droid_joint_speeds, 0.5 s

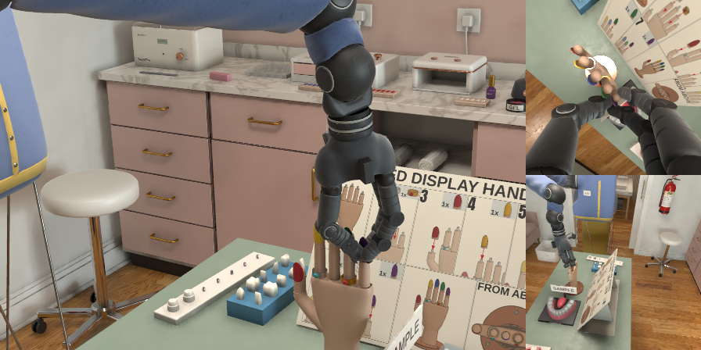R joints 109 21 -113 80 -69 21 109, 913 -56 232, 5 14 -99, 74 66 13, 0, tips 0 -11 176, 15 16 178, -15 0 174. Torso joints 716. Camera 1250 -1059 715, -42 85 -33, 90 43 -3

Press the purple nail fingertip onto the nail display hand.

[0.00, 0.00, 0.00, -0.01, 0.00, 0.00, -0.01, 1.00, 0.000, 0.000, 0.000, 0.000, 0.000, 0.000, 0.000, 0.000, 0.000, 0.000]
